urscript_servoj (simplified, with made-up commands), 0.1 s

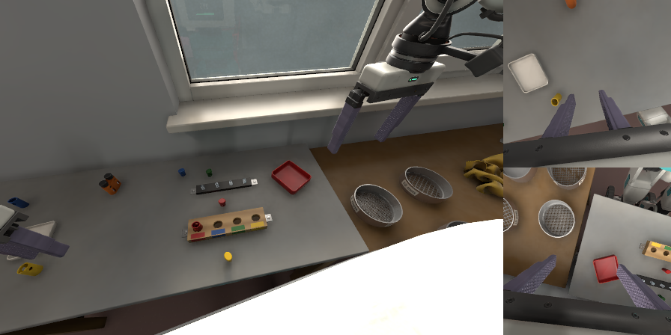R joints -13 118 23 115 -61 85 -147, 364 -362 224, 0 0 -100, 0 100 0, 128. L joints 98 80 -99 117 -89 89 23, 374 378 92, 0 -1 -100, -23 -97 1, 50. Torso joints 325. Base. Camera 144 -23 491, 62 -19 -76, -30 -95 0
right: servoj([-0.2244, 2.0680, 0.4010, 2.0051, -1.0720, 1.4916, -2.5698])
right: rq_move(0)
left: servoj([1.7136, 1.4003, -1.7253, 2.0434, -1.5494, 1.5455, 0.4051])
left: rq_move(156)
set_torso([0.325])
set_base([0.000, 0.000, 0.0000])

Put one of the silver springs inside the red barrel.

right: servoj([-0.2251, 2.0689, 0.4013, 2.0053, -1.0722, 1.4914, -2.5693])
left: servoj([1.6935, 1.4719, -1.7116, 1.9499, -1.5681, 1.5496, 0.2252])
set_base([0.000, 0.000, -0.0001])
